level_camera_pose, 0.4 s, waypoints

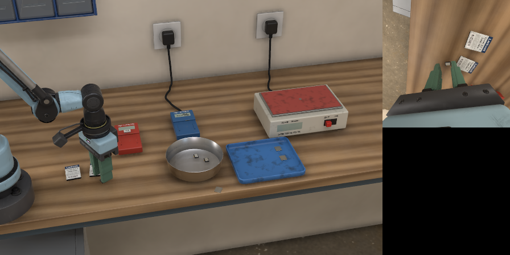R -229 852 1030, 0 100 0, -64 0 77, 26. Camera 883, -1 57 82, 100 2 0
R443713508500600500436500577026

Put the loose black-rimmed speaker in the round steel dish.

R443713508500600500402500520026
